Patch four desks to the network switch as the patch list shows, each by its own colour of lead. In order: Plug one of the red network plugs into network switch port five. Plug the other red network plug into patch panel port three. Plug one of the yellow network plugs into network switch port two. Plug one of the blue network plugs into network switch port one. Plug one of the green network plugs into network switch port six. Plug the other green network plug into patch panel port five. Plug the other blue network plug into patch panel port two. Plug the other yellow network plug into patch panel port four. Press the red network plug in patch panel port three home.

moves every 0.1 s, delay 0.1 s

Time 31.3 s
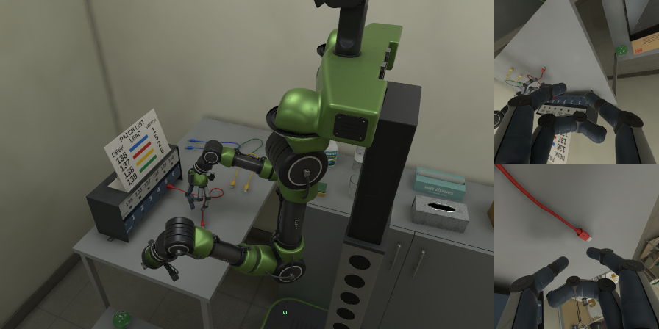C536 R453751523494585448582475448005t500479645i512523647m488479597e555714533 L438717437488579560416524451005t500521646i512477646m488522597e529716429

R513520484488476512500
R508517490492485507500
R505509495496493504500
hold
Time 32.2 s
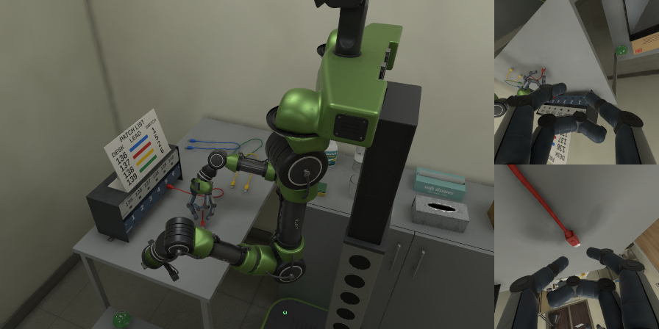C536 R457756517499577437595482476005t500479645i512523647m488479597e559715534 L438717437488579560416524451005t500521646i512477646m488522597e529716429

R503521501
R503522501
R502517501
R502510500
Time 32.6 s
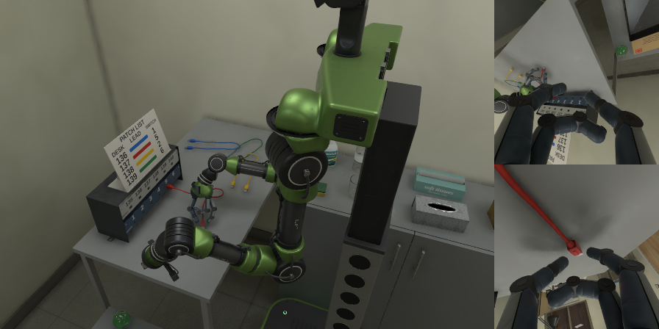C536 R457762517500577437596482477005t500479645i512523647m488479597e560715534 L438717437488579560416524451005t500521646i512477646m488522597e529716429

hold
hold
Rt500500501
Rt500499501
Ri500492500
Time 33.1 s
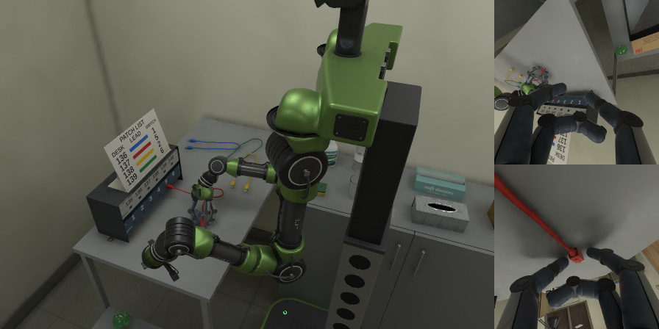C536 R457764517499577437596482477004t500480645i512523647m488479597e560715534 L438717437488579560416524451005t500521646i512477646m488522597e529716429

Rt500499500i500480493
Rt500516498i500480492
Rt500519496i500481491
Ri500482490
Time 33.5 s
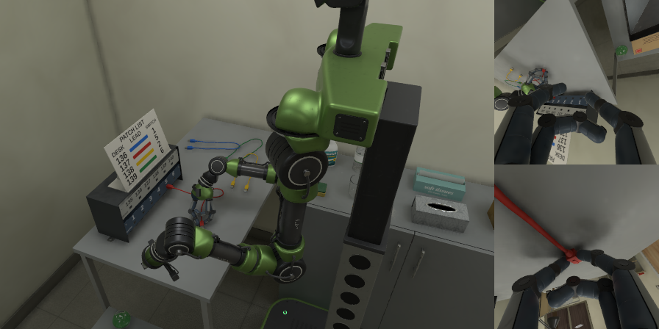C536 R457765517499577437596482477000t500484646i512508642m488479597e560715534 L438717437488579560416524451005t500521646i512477646m488522597e529716429

Ri500482490
hold
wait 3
Rt500521491
Rt500522490
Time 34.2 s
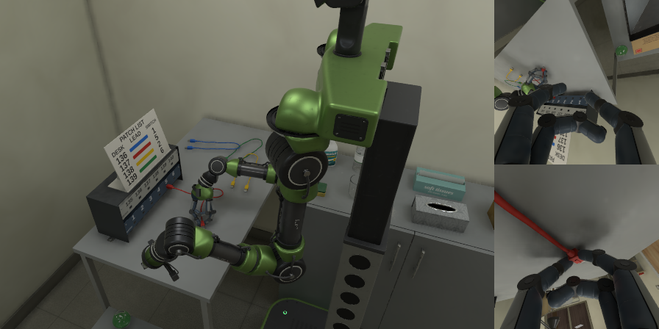C536 R457765517500577437596482477000t500486646i512510643m488479597e560715533 L438717437488579560416524451005t500521646i512477646m488522597e529716429

hold
Rt500519491i500479489
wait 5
R500485500500502500500
R498471500500506500500
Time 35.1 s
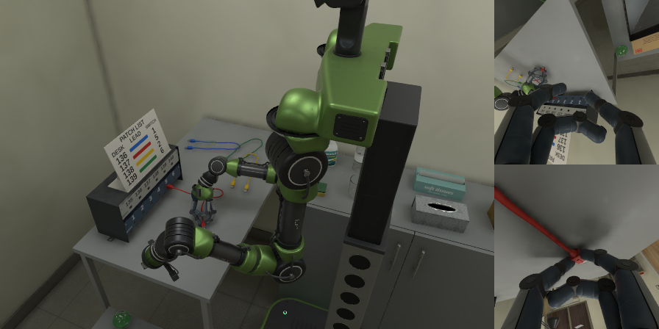C536 R457765517500577437596482477000t500489645i512512643m488479597e560715534 L438717437488579560416524451005t500521646i512477646m488522597e529716429

R493467500501517500500
R489473500501528499500
R485481501501537499500
R484484503500540499500
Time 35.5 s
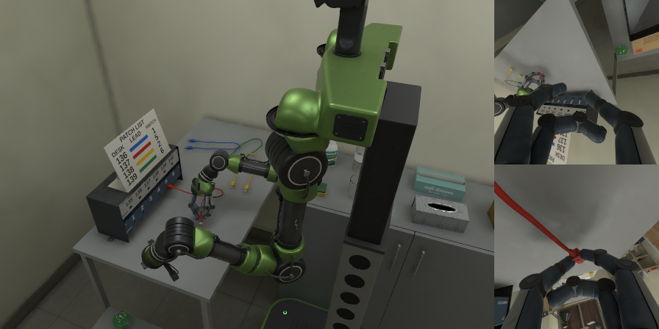C536 R455756517490578438591481462000t500489645i512512643m488479597e562716533 L438717437488579560416524451005t500521646i512477646m488522597e529716429

R483485505500541500500
R483485505500542500500
R484485505500542499500
R484484505500542499500
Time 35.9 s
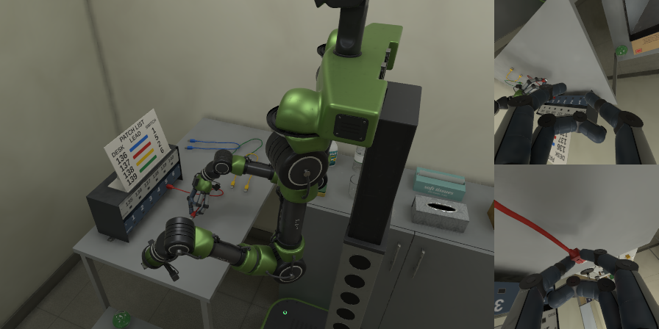C536 R449751519465579449563480425000t500489645i512512643m488479597e565716531 L438717437488579560416524451005t500521646i512477646m488522597e529716429

R484483505500542500500
R484483505500542500500
R483482505500542500500
R483482505499542499500
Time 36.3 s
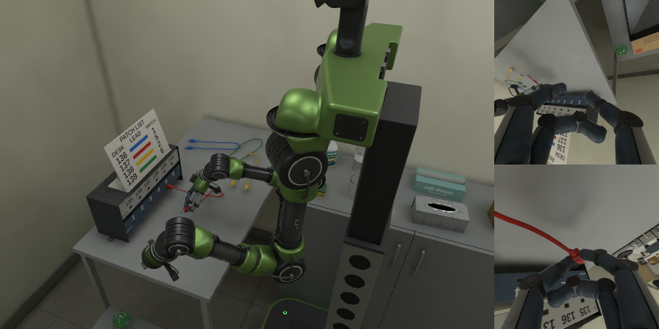C536 R443746521446579472521480404000t500489645i512512643m488479597e561716529 L438717437488579560416524451005t500521646i512477646m488522597e529716429

R482482505499542500500
R481482505499542500500
R479482505500541501500
R477482506501541502500
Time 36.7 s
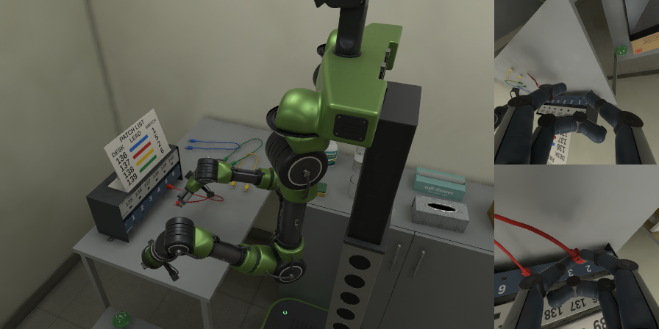C536 R436740523439579500473479406000t500489645i512512643m488479597e548713525 L438717437488579560416524451005t500521646i512477646m488522597e529716429

R471482508502539503500
R465483511502535504500
R463488514500524501500
R466493515497512498500
